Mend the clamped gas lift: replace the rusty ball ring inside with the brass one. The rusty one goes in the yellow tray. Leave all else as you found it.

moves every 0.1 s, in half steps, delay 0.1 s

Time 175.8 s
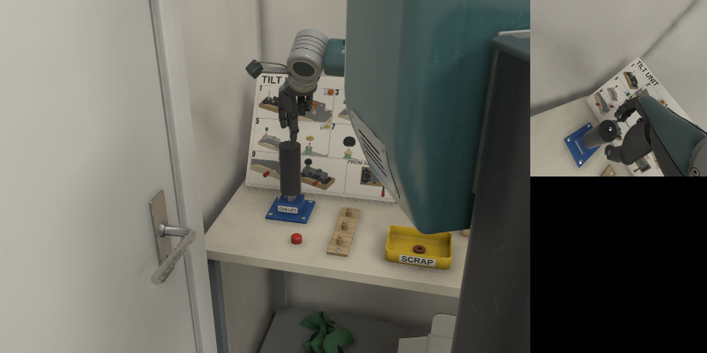C527 R510614522499600503485497599044t515517624i524576626m506576625r490540566l479539560e592568465

R503524409t500506499i499497499m500497499r500500499l500500499e527526487
R503548409t500501500i500496500m500496500r500500501l501500500e522538481
R501568420t500504500r500500501l501500500
R501582434t500502500i500499500m500499500r500500501
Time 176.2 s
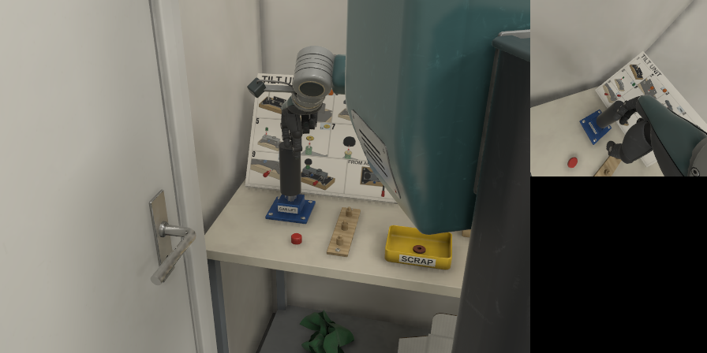C527 R510620506499600503485497599038t515519624i524573625m506573625r490540566l479539559e597572463

R500592451t501512498i499495499m500496499r500500498l500500498
R500596462t500502500i500499500m500499500r500500499l499500500e501542472
R500596474t500504499i500497499m500496499e494536475
R499590483t499496501i500502501m500501501r500500501l500500501e492532476
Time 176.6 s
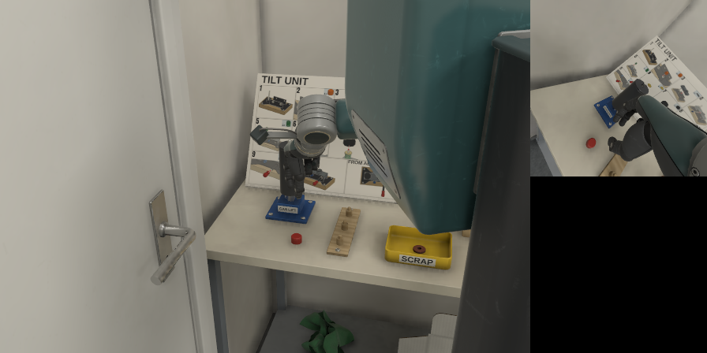C527 R511640497500600503485497599029t516526624i523570625m506570625r490540565l478539559e598582457

R499574490e491526480
R499556494
R499532497m500501500
Rt500499500
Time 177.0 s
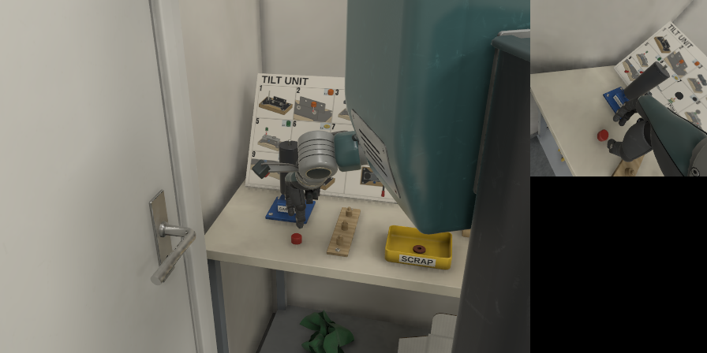C527 R511654495500600503485497599033t515523624i523571626m506571626r490540566l479539559e596588453

hold
hold
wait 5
R498520499
R498540499
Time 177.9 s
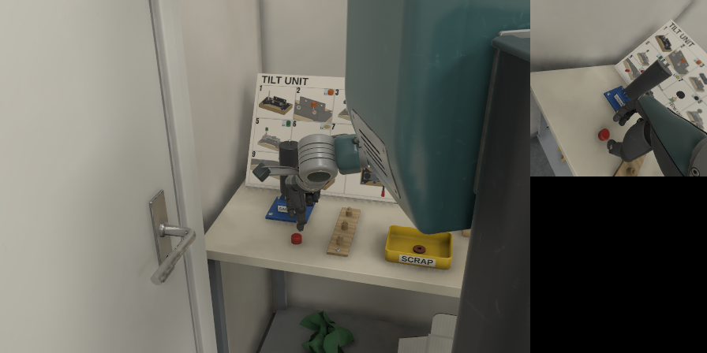C527 R511655495500600503485497599034t515522624i523571626m506571625r490540566l479539559e596589452

R498546496
R497536498
R498528496
R499524497
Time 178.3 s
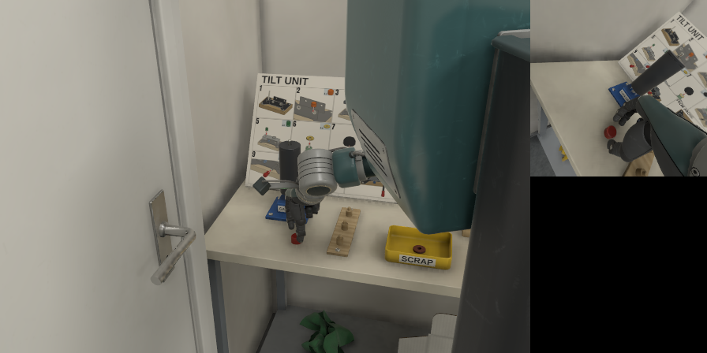C527 R511663495500600503485497599034t515522624i523571626m506571625r490540566l479539559e594592450

hold
R498504499
hold
Rt500505500i500493500m500495500
